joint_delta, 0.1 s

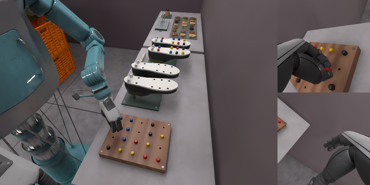R joints 29 34 -29 137 24 -107 46, 407 -197 240, 0 0 -100, 100 0 0, 96, tips 15 -12 123, 21 106 124, 4 106 125. L joints 27 34 -60 112 16 -62 37, 396 91 51, 0 0 -100, -88 48 0, 8, tips 15 -36 124, 24 -58 126, 7 -59 125. Torso joints 401. Base. Camera 627 -218 586, -26 68 -68, 94 34 -1

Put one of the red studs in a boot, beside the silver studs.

L505568536571537465527492t500493498i499503498m500502499 B500500500
